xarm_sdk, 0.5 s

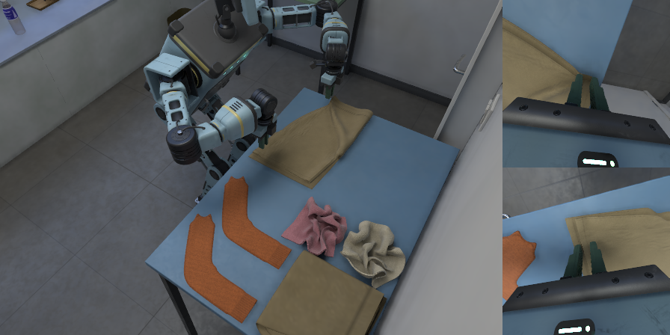R 430 -191 875, -1 0 -100, 0 100 0, 15. L 502 218 853, 1 0 -100, 2 100 0, 15. Base. Camera 977 -1036 1962, -37 51 -77, 83 56 -3
right.set_servo_cartesian([429.6, -191.3, 874.9, -179.9, -0.5, 179.8])
right.set_gripper_position(117)
left.set_servo_cartesian([501.7, 218.3, 853.1, 179.8, 0.7, 178.9])
left.set_gripper_position(114)
base.move(0.0, 0.0, 0.0)

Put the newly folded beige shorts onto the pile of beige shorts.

right.set_servo_cartesian([429.7, -191.3, 874.9, -179.9, -0.4, 179.8])
left.set_servo_cartesian([485.3, 201.6, 891.1, 179.8, 0.6, 178.9])
